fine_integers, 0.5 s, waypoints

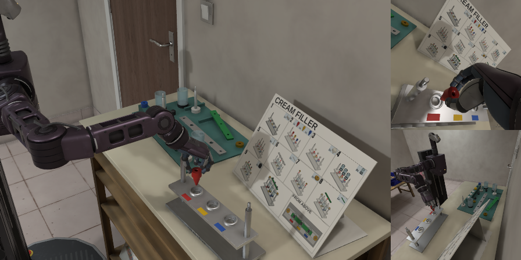R 525 -440 167, 0 0 -100, 99 -13 0, 22, tips 13 22 104, 20 55 105, 5 57 105, -9 36 47, -18 35 43. Base. Camera 228 -1325 862, 27 81 -52, 95 -32 -1
52479,-44023,16667,-23586,-20705,47,2160,1334,2170,10416,1987,5517,10478,486,5664,10510,-857,3634,4686,-1836,3516,4259,0,0,0

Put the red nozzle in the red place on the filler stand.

52377,-44250,15588,-23670,-20605,44,639,1384,3076,10213,1976,5191,10388,548,5167,10334,-907,3588,4647,-1801,3515,4252,0,0,0
